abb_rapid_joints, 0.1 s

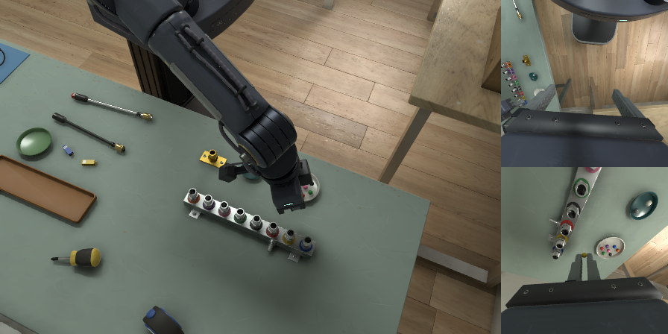R joints 36 48 21 66 -24 53 -56, 597 -409 83, 22 18 -96, -66 75 -1, 9. L joints -52 32 -4 79 -11 84 51, 370 -76 334, 0 0 -100, 0 100 0, 110. Torso joints 523. Camera 724 -766 808, -28 44 -85, 83 56 2
T_ROB_R: MoveAbsJ [35.8,48.5,21.2,66.2,-23.8,53.4,-55.6], vmax, fine, tool0;
T_ROB_R: g_MoveTo 8.7;
T_ROB_L: MoveAbsJ [-52.1,32.3,-4.4,79.2,-11.0,83.8,50.7], vmax, fine, tool0;
T_ROB_L: g_MoveTo 110.0;
Set_torso [522.6];

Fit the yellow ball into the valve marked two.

T_ROB_R: MoveAbsJ [32.4,55.9,19.3,49.5,-26.7,66.3,-62.1], vmax, fine, tool0;
T_ROB_R: g_MoveTo 8.2;
T_ROB_L: MoveAbsJ [-52.1,32.2,-4.4,79.2,-11.0,83.8,50.7], vmax, fine, tool0;
